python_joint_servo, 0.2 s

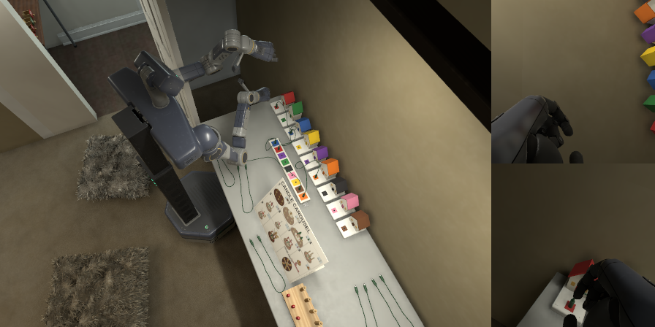R joints -4 31 -32 86 -6 -68 57, 587 23 178, 21 32 -92, 97 -20 15, 11, tips 18 29 106, 17 66 108, 6 44 74, -10 40 66, -22 39 60. L joints -12 92 -34 75 27 -105 -23, 558 -52 552, 56 32 -76, -50 87 0, 12, tips 18 -28 106, 18 -65 107, 7 -44 75, -10 -41 66, -21 -39 59. Torso joints 617. Base. Camera -173 -831 1607, 26 36 -89, 77 -64 -3
right.servo_j([-0.073, 0.550, -0.562, 1.493, -0.105, -1.185, 0.987])
right.gripper.move(0.011)
right.move_thumb(0.018, 0.029, 0.106)
right.move_index(0.017, 0.066, 0.108)
right.move_middle(0.006, 0.044, 0.074)
right.move_ring(-0.010, 0.040, 0.066)
right.move_little(-0.022, 0.039, 0.060)
left.servo_j([-0.215, 1.599, -0.591, 1.309, 0.464, -1.827, -0.408])
left.gripper.move(0.012)
left.move_thumb(0.018, -0.028, 0.106)
left.move_index(0.018, -0.065, 0.107)
left.move_middle(0.007, -0.044, 0.075)
left.move_ring(-0.010, -0.041, 0.066)
left.move_little(-0.021, -0.039, 0.059)
torso.move(0.617)
base.move(0.000, 0.000, 0.000)

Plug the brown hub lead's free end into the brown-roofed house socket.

right.servo_j([-0.144, 0.544, -0.516, 1.461, -0.134, -1.236, 1.199])
right.move_thumb(0.018, 0.028, 0.106)
right.move_index(0.018, 0.066, 0.107)
right.move_little(-0.021, 0.039, 0.060)
left.move_thumb(0.018, -0.027, 0.106)
left.move_middle(0.007, -0.044, 0.074)
left.move_ring(-0.011, -0.040, 0.066)
left.move_little(-0.022, -0.039, 0.060)
